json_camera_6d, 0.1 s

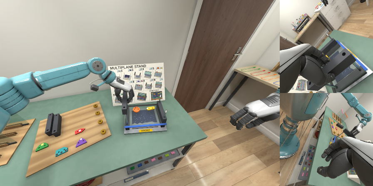R 390 122 363, 0 77 63, -100 -3 3, 26, tips 16 26 125, 24 67 126, 6 68 126. L -78 40 526, 0 77 64, -100 6 -8, 18, tips 15 -27 124, 24 -60 125, 6 -60 125. Base. Head 4 39. Camera 556, 0 -77 -63
{"right": {"position": [0.390, 0.122, 0.363], "rotation": [-0.041, 0.633, -0.773, -0.999, -0.026, 0.032], "gripper": 0.026, "thumb": [0.016, 0.026, 0.125], "index": [0.024, 0.067, 0.126], "middle": [0.006, 0.068, 0.126]}, "left": {"position": [-0.078, 0.040, 0.526], "rotation": [0.099, 0.641, -0.761, -0.995, 0.060, -0.079], "gripper": 0.018, "thumb": [0.015, -0.027, 0.124], "index": [0.024, -0.060, 0.125], "middle": [0.006, -0.060, 0.125]}, "base": [0.000, 0.000, 0.000], "head": [0.072, 0.688]}

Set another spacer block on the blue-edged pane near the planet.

{"right": {"position": [0.390, 0.121, 0.364], "rotation": [-0.041, 0.632, -0.774, -0.999, -0.026, 0.032], "gripper": 0.026, "thumb": [0.016, 0.026, 0.125], "index": [0.024, 0.067, 0.126], "middle": [0.006, 0.068, 0.126]}, "left": {"position": [-0.079, 0.048, 0.532], "rotation": [0.098, 0.637, -0.764, -0.995, 0.056, -0.081], "gripper": 0.004, "thumb": [0.018, -0.048, 0.117], "index": [0.022, -0.049, 0.122], "middle": [0.005, -0.052, 0.121]}, "base": [0.000, 0.000, 0.000], "head": [0.073, 0.688]}
